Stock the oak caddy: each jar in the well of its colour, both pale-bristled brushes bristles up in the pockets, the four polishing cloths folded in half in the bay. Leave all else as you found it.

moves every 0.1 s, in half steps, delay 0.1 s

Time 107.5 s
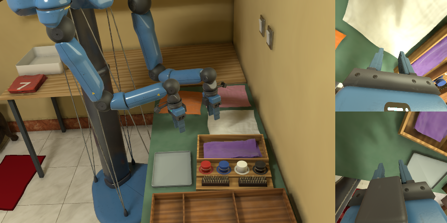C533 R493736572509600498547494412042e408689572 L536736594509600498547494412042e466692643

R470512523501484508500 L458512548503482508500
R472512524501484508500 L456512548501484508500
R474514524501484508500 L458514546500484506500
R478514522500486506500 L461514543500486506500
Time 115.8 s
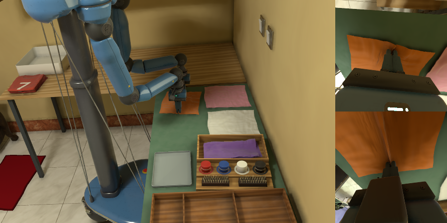C533 R494755640500600500599500484002e437690584 L502755688500600501599500484002e423692676

hold
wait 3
R500496500 L498498500
R500490500 L498490500
R502476500500500498500 L500476500
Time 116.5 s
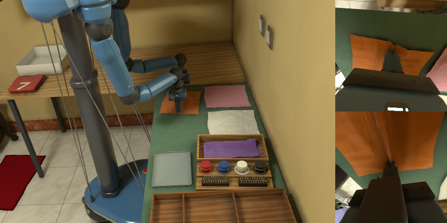C533 R494754640500600500599500484002e437690584 L502755688499600501599501484002e423692676

R502464498 L500464500500500498500
R502454500500500498500 L502454500500500496500
R502450500498500496500 L504450500500500496500
R506448500498500494500 L506448500500500494500
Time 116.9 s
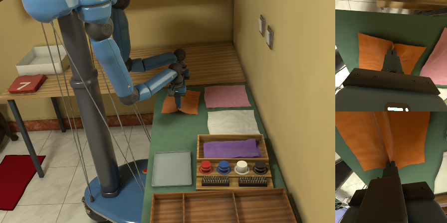C533 R494745640502600499599498484002e437690584 L502745688502600500599498484002e422692676

R510448497497500492500 L510448499497500492500
R512448497499500490500 L512448497497500490500
R514450495499500488500 L514448497499500488500
R516452495497500486500 L516452495499500488500
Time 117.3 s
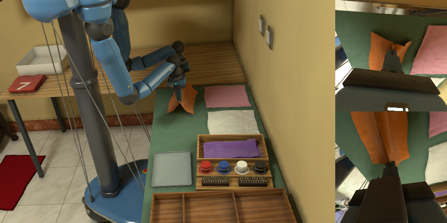C533 R497734640510600499598490484002e437690584 L505734687509600499598491484002e422692676

R518454495497500486500 L518454495499500488500
R517456493499500488500 L521456492499500488500
R519456490499502488500 L523458490499502488500
R521458488499504488500 L527458488499504488500
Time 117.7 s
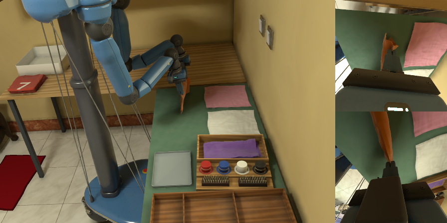C533 R501723638519598497597481484002e437690584 L509724686518598498597482484002e423692677

R521460488499504488500 L529460488501504486500
R521466488501504488500 L529466488501504488500
R519472488501504490500 L525472488501504490500
R515480491499502492500 L519480490499502492500
